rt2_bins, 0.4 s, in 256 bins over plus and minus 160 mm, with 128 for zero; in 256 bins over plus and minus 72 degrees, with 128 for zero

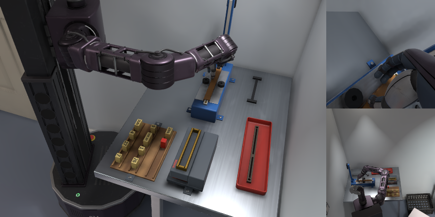R 526 -67 85, -1 0 -100, 3 100 0, 28, tips 11 22 104, 20 62 105, 5 62 105, -8 34 56, -18 33 50. Base. Camera 349 -996 778, 0 73 -68, 100 1 0

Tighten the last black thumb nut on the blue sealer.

0 111 109 126 127 128 137 152 129 126 129 128 128 128 128 128 128 128 128 128 128 128 128 128 128 128
